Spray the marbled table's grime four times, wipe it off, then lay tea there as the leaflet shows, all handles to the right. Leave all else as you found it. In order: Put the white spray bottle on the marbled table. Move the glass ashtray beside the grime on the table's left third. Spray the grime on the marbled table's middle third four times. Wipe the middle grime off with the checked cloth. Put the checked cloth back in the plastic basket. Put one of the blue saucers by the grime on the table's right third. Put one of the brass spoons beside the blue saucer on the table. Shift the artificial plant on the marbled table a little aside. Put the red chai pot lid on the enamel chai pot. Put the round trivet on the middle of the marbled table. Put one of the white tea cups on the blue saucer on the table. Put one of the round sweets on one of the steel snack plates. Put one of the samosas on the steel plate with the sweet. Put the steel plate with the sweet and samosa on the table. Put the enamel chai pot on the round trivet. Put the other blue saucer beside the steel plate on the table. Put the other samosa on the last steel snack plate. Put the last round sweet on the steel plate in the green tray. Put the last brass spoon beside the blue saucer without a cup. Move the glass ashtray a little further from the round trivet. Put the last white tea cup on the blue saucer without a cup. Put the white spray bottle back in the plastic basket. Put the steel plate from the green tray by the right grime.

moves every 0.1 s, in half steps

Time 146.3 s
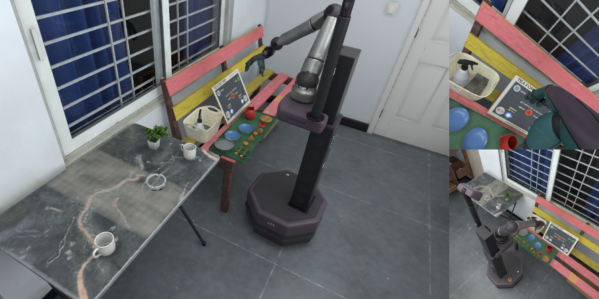C539 R559707706500600500415500552096t515488623i521606624m504606625r487607622l472604602e644601658

R500500498
R500502498
R500512498e500512500
R500524500e500526500
R500540500e500542500
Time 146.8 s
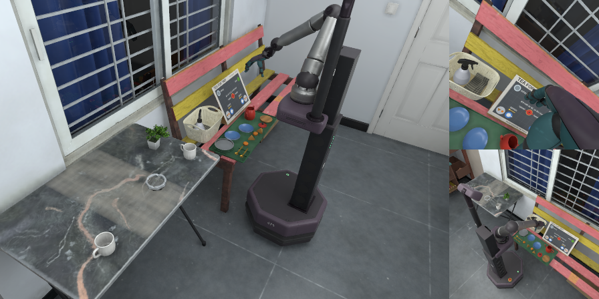C539 R559709706500600500415500552096t515488623i521606624m504606625r487607622l472604602e644603658

R500554500e498552502
R500566498e495558505
R500568498e495558505
R502564498e497558503
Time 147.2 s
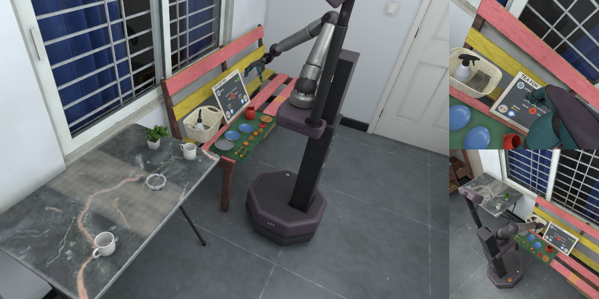C539 R559718706500600500415500552096t515488623i521606624m504606625r487607622l472604602e643611659

R502556498e500556500
R502554498e500556498
R500554500e500556498
R500556500e500558500
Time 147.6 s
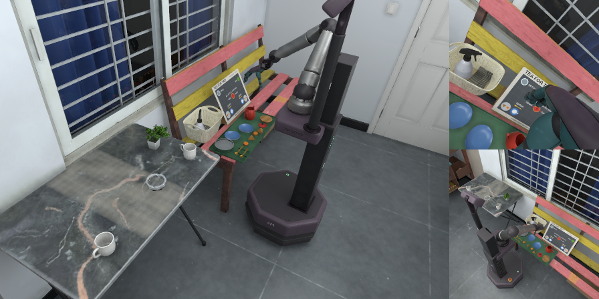C539 R560728706500600500415500552096t515488623i521606624m504606625r487607622l472604602e643620659

R500556500e500558500
R500556498e500558500
R500556498e500558500
R500556498e500558498
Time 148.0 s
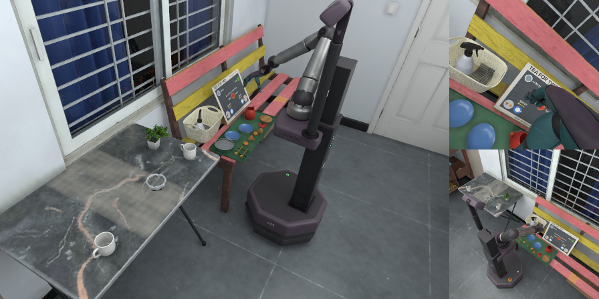C539 R559737706500600500415500552096t515488623i521606624m504606625r487607622l472604602e643629659

R500558500e500558500
R500556500e500558500
R500552500e503556497
R500540498e508554493
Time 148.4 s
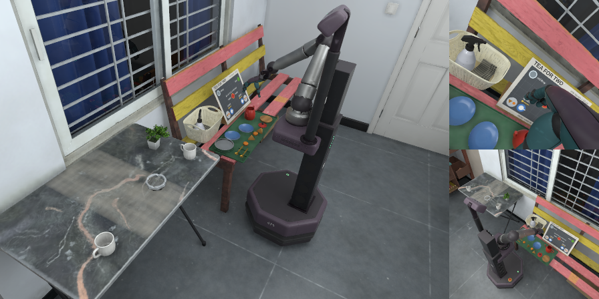C539 R559746706500600500415500552096t515488623i521606624m504606625r487607622l472604602e643638659

R502526498e508538493
R502512498
hold
hold
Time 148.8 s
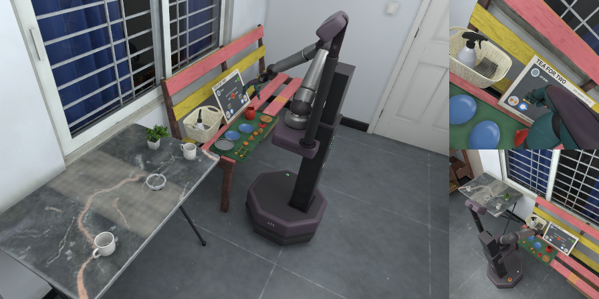C539 R560749706500600500415500552096t515488623i521606624m504606625r487607622l472604602e644643658

hold
R477502491500496500500t500508501i500493501m500492500r500492500l500494503
R450506483500492500500t500512501i500488501m500488500r500488500l500491505
R416508473500486500500t500512501i500486501m500488500r500488500
R393512464500482500500t500512500i500489500m500488500r500488500l501494503
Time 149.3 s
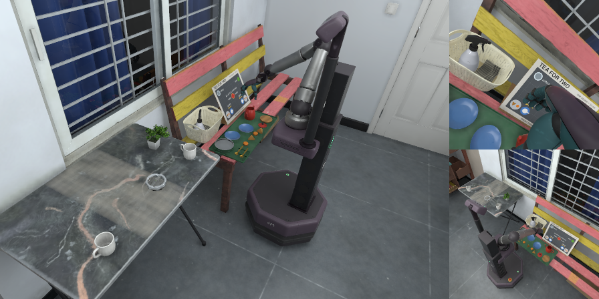C539 R553749704500600500413500549081t515499624i521594626m504596625r487596622l472597606e639643660

R378512459500480500500t500512500i500489500m500488500r500488500l501492503
R371512455502478500500t500513500i500489500m500488500r500488500l501490502
R369512455502478500500t500512500i500489500m500488500r500488500l500489501
R367512454502478500500t500511500i500489500m500488500r500488500l500488500
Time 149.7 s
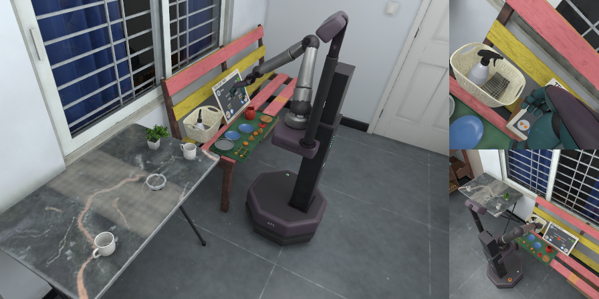C539 R536751699501600500408501540056t515511624i521582626m504583625r488583622l473587609e624644666

R367514454500478502500t500503500i500498500m500499500r500495500l500493500
R367514454500478502500t501514498i500492499m500497499r500496500l500493500
R369514455500478502500t500502500i500497500m500497500
R369512455502478500500t500503500m500498500e406546535
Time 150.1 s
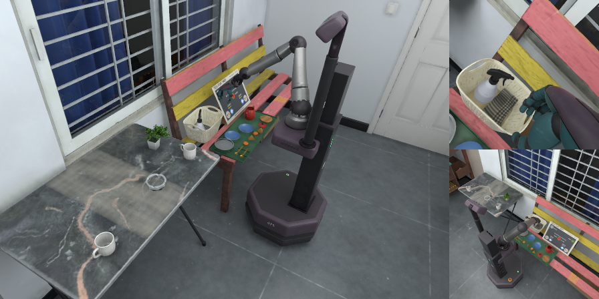C539 R512754692500600499404500527034t516524624i521572625m504575625r488574622l473575609e608648672

R369512455502478500500t501512497i500492498m500494499e407552533
R368512457502478500500t500498500i500501500m500499500
R368514457500478502500i500502500
R374512458500478502500
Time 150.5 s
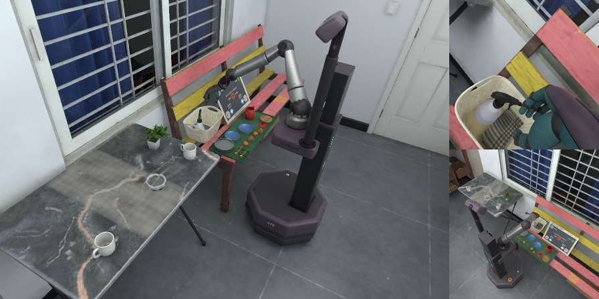C539 R491756685501600500401501515032t515525624i521571625m504572625r488573622l473575609e594657677

R392512462500482502500
R415508469502486502500
R445504480
hold
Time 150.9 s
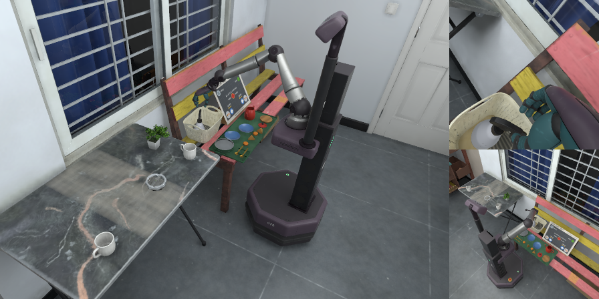C539 R476758680500600500400500507036t515521624i521572625m504573625r488573622l473575609e583665679

R490500498500498500500
hold
hold
hold
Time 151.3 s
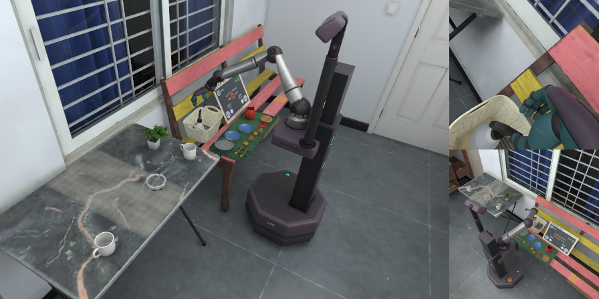C539 R475758679500600500400500506036t515521624i521572625m504573625r488573622l473575609e582666679

R502522498
R504548501500498502500
R506572499
R506582501
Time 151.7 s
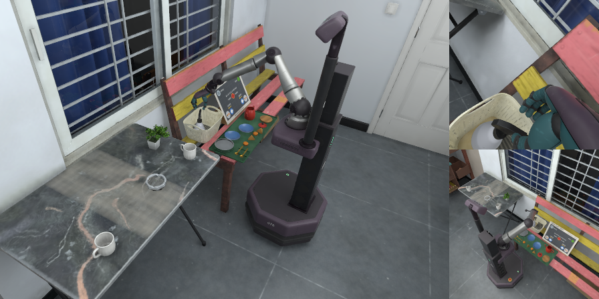C539 R475762679500600500400500505036t515521624i521572625m504573625r488573622l473575609e580669680

R504572499
R502558500
R502536498
hold
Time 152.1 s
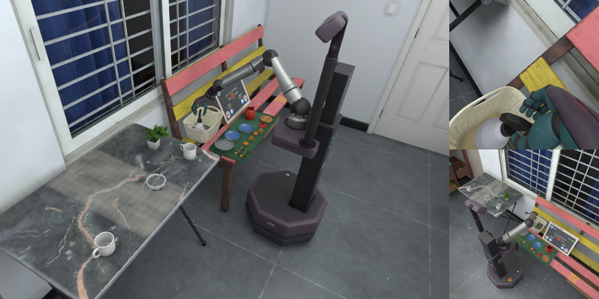C539 R475774679500600500400500505036t515521624i521572625m504573625r488573622l473575609e576673681

R502506500
hold
hold
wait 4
R504496499
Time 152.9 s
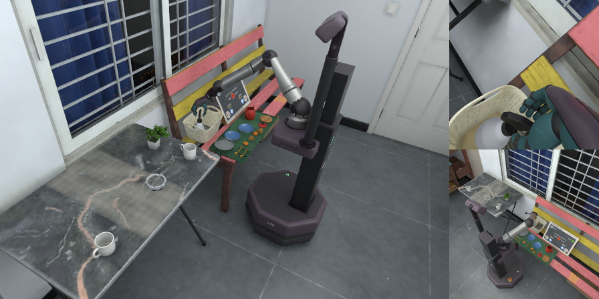C539 R475775680500600500400500505036t515521624i521572625m504573625r488573622l473575609e576673681

hold
hold
R502498500
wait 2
Rt500504500i500496500m500495500r500495500l500495500
hold
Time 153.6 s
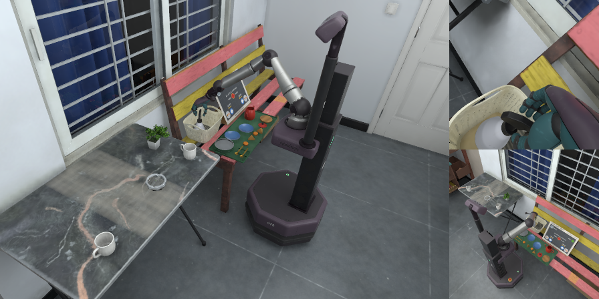C539 R475775680500600500400500505035t515522624i521572625m504572625r488573622l473574609e576673681

Rt500504500i500496500m500495500r500495500l500495500
Rt500503500i500496500m500495500r500495500l500495500
Rt500503500i500496500m500495500r500495500l500495500
Rt500503500i500496500m500495500r500495500l500495500
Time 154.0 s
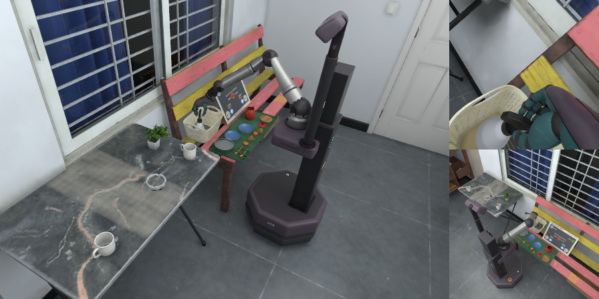C539 R475775680500600500400500505024t515526624i521566625m504565625r488566622l472567609e576673681

Rt500503500i500495500m500495500r500495500l500495500
Rt500503500i500496500m500495500r500495500l500495500
Rt500504500i500495500m500495500r500495500l500495500
Rt500499500i500495500m500499500r500494500l500495500
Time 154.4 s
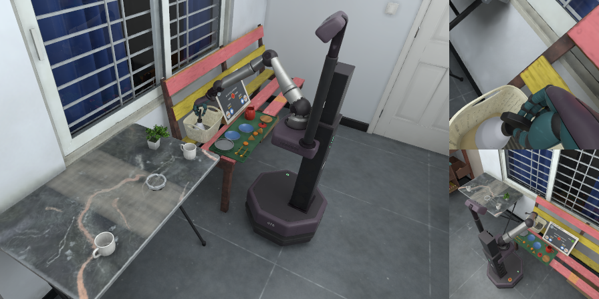C539 R475775680500600500400500505017t516529624i521562625m504560626r488560622l472561609e576673681

Ri500495500m500501500r500494500l500495500
Ri500495500r500494500l500495500
Ri500495500r500500499l500495500
Ri500495500
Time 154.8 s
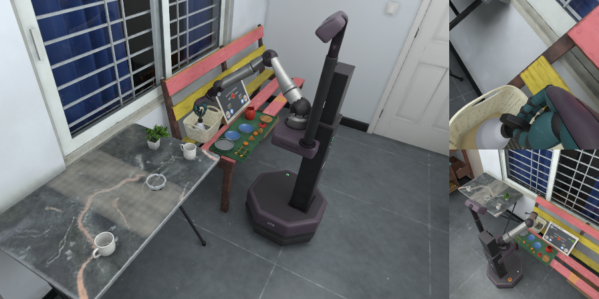C539 R475775680500600500400500505015t515528624i521556626m504560626r487554622l472555609e576673681

Rt500502500i500498500m500499500r500499500l501499500
Rt501513497i500495497m500496498r500499500
Rt502523493i499490495m500494497r500498499
Rt502528490i499485493m500493497r501496498
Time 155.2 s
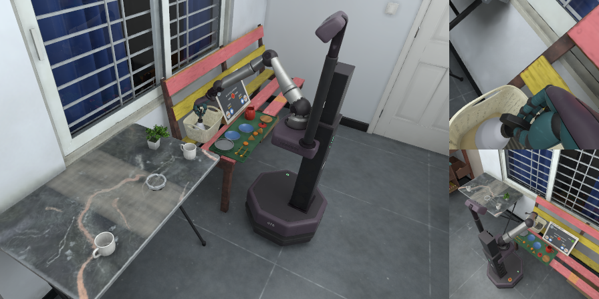C539 R475775680500600500400500505009t516531624i521555625m504557624r487555622l473554609e576673681

R500492498t502525491
R500480498t502525490i498481492m500495498l500499500
R500454498500494500500
R502424500500488500500e538494521
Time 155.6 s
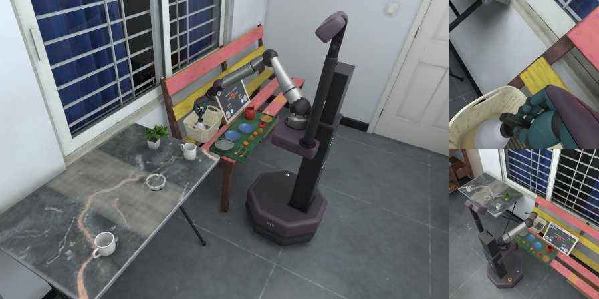C539 R475773679500600500400500504008t516532624i524554626m504555624r488554621l473553609e577672681

R502392498500480500500l500498499e551498530
R503372495500472500500
R505362487500466500500
R509358477500462500500
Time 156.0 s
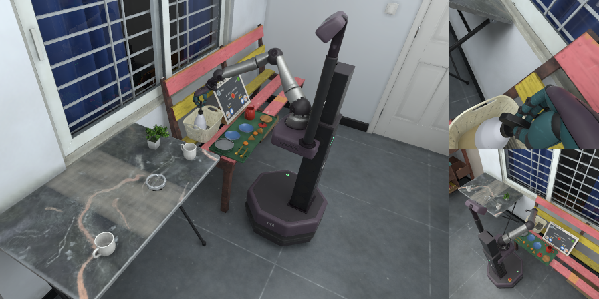C539 R476755679500600500400500492008t516532624i524554626m504555623r488554621l473552609e585671685

R511358470500460500500
R512358464500460500500
R513360460500460500500t501527490l501500500e516492501
R514360456500460500500
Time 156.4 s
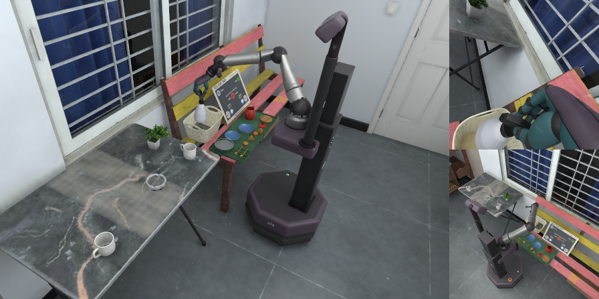C539 R477734674500600501404500470008t516532624i524554626m504555623r488554621l473552609e590669686

R516360456498462500500
R516360456498462500500
R516362454498462500500
R515362452500460500500
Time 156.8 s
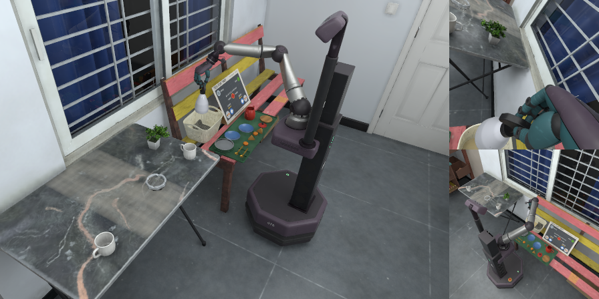C539 R479712667500600500413500451008t516532624i524554626m504555623r488554621l473553609e590666684

R515362452500460500500e465488472
R515362452500460500500
R517362452498462500500t501527489i495481491l501500500
R516364454498462500500
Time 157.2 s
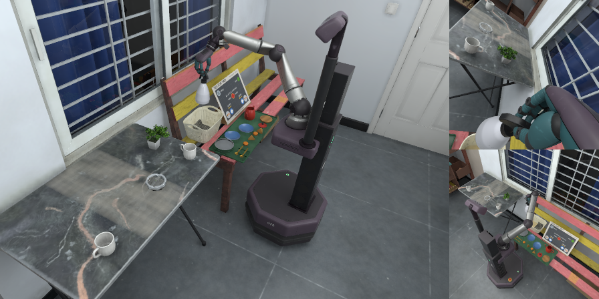C539 R481691660499600500425500434008t516532624i524554626m504555623r488554621l473553609e584664679

R515376458500466500500
R514394464500470500500
R512424474500478498500
hold
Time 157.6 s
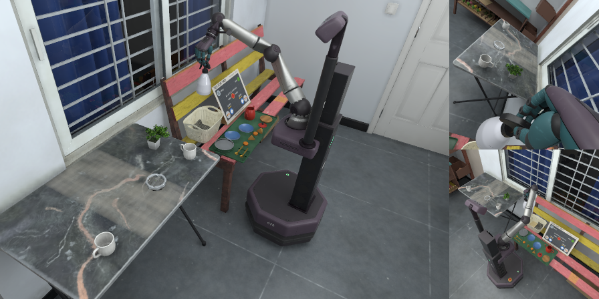C539 R483674654499600500437499422008t516532624i522554626m504555623r488554621l474553609e576661670

hold
R505490497
hold
hold
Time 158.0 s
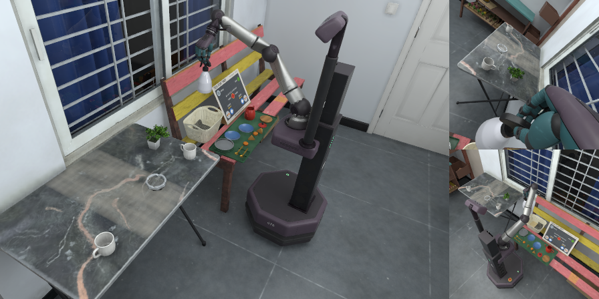C539 R483671653500600500440500420008t516532624i522554626m504555623r488554621l474553609e574661668

hold
hold
B500503500
B500508500
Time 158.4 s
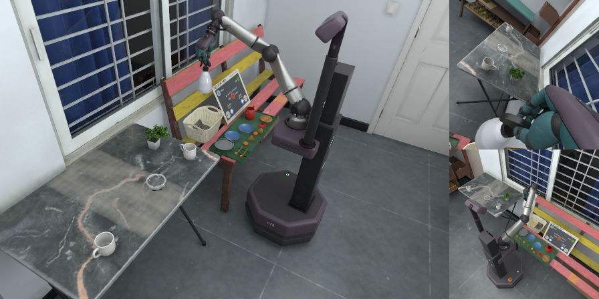C539 R483671653500600500440500420008t516532624i522554626m504555623r488554621l474553609e574661668

B499514501
B499518501
B498523501
R502498498 B498527501
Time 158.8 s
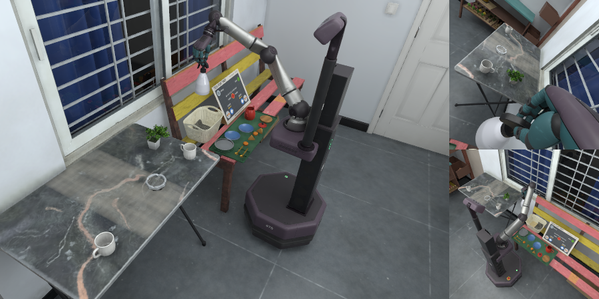C539 R479671646500600500440500420008t516532624i522554626m504555623r488554621l474553609e570661661

B498531501
B498535501
B498540501
B497544501
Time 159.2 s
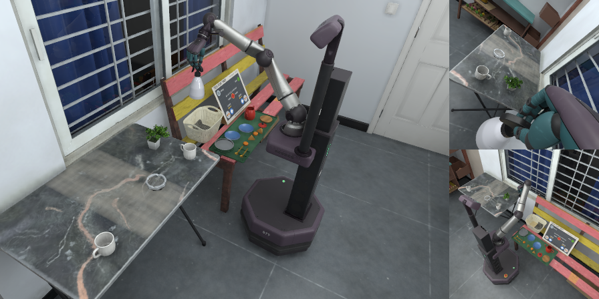C539 R473671634500600500440500420008t516532624i522554626m504555623r488554621l474553609e563661648

B497548502
B497552502
B497555502
B496558502
